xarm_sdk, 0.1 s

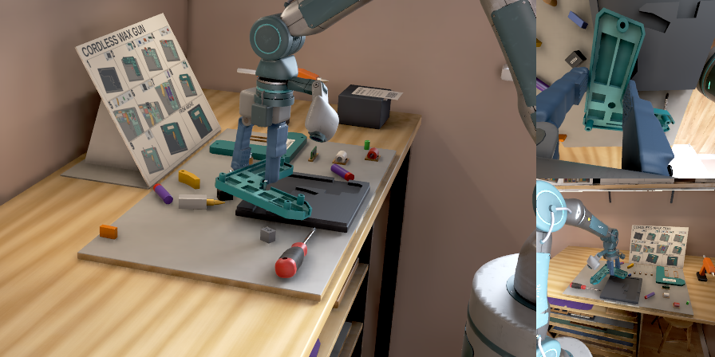R 542 -103 86, 0 3 -100, -94 35 1, 55. Base. Camera 201 1349 628, 22 -91 -35, -97 -25 5
arm.set_servo_cartesian([542.3, -103.1, 86.1, 179.7, 1.5, -110.7])
arm.set_gripper_position(516)
base.move(0.0, 0.0, 0.0)

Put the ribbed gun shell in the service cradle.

arm.set_servo_cartesian([524.6, -137.8, 86.3, 178.2, 2.3, -131.8])
arm.set_gripper_position(428)
base.move(0.0, 0.1, 0.0)
